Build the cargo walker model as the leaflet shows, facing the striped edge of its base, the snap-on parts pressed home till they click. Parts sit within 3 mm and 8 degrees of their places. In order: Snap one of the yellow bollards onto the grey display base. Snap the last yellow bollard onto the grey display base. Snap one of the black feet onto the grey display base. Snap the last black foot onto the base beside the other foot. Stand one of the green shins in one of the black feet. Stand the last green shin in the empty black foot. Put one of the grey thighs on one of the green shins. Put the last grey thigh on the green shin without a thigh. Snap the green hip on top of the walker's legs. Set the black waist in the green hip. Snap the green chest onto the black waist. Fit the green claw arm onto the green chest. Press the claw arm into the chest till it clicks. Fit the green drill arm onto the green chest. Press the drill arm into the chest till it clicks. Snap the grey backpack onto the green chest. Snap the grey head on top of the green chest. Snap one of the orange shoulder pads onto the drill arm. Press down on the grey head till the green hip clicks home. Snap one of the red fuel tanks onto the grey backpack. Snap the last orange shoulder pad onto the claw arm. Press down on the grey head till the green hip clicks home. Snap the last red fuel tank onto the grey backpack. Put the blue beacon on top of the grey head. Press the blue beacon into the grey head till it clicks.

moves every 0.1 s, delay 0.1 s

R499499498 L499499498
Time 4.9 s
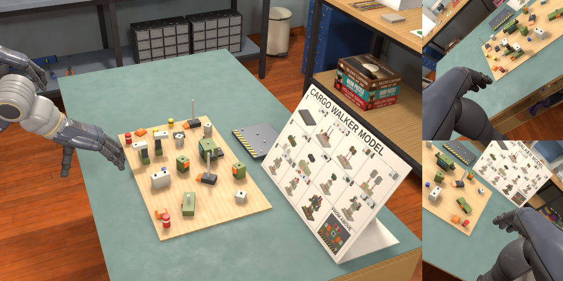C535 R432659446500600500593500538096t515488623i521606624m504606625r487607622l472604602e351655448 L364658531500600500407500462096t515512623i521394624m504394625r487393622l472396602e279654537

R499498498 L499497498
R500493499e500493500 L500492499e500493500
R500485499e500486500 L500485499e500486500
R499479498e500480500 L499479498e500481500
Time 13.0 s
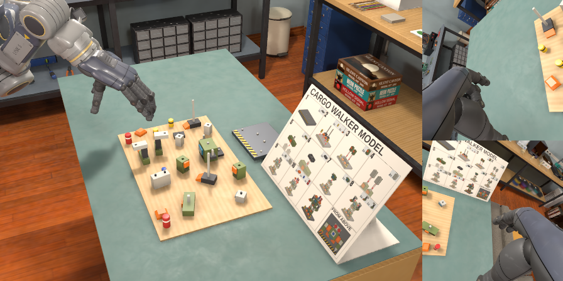C535 R451626453500600500600500496096t515488623i521606624m504606625r487607622l472604602e379622487 L415677575479597516436499423072t515512623i515395624m506456574r490460566l479461560e348627597

B503506492
B503507492
B504508491
B505509491
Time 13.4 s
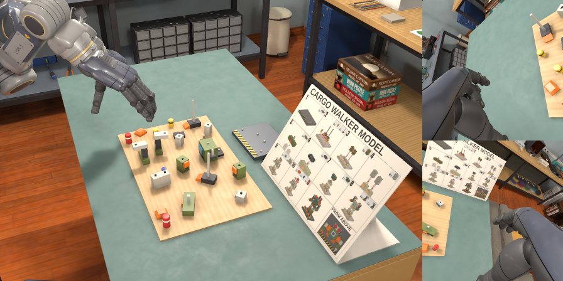C535 R452626452500600500600500493096t515488623i521606624m504606625r487607622l472604602e381622489 L419677576480597517434499425072t515512623i515395624m506456574r490460566l479461560e353627600

B505509491
B504509490
B504509489
B505509489
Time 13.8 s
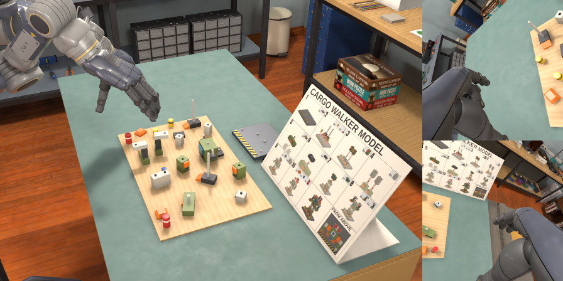C535 R454626453500600500600500490096t515488623i521606624m504606625r487607622l472604602e383622492 L425677577480597517431499427072t515512623i515395624m506456574r490460566l479461560e359627603

B505509490
B505509490
B505509490
B504509490
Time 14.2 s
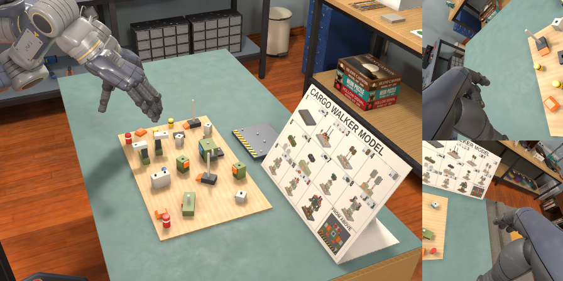C535 R456626452500600500599500487096t515488623i521606624m504606625r487607622l472604602e386622494 L431677578481597518429499429072t515512623i515395624m506456574r490460566l479461560e366627606

B504509490
B504508491
B504507492
B504507492
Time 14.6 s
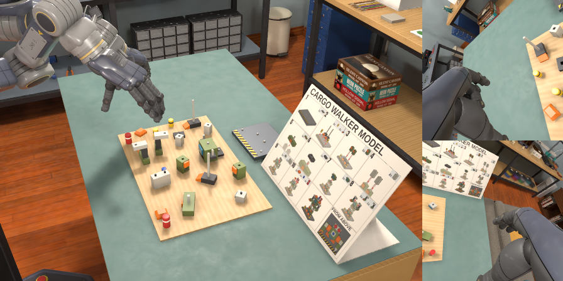C535 R457626453500600500599500484096t515488623i521606624m504606625r487607622l472604602e389622496 L435677579481597518427499431072t515512623i515395624m506456574r490460566l479461560e372627608

B503507493
B503506494
B503505494
B502504495
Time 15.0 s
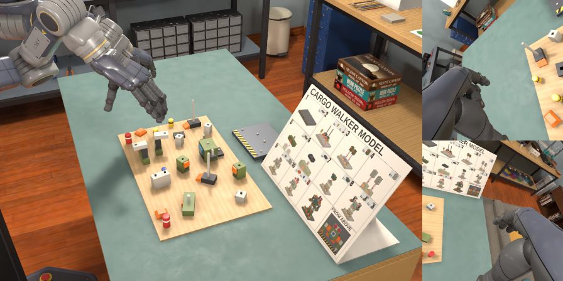C535 R458626453500600500598500482096t515488623i521606624m504606625r487607622l472604602e391622497 L439677579482597519426499433072t515512623i515395624m506456574r490460566l479461560e376627610

B501503496
B501502497
hold
hold
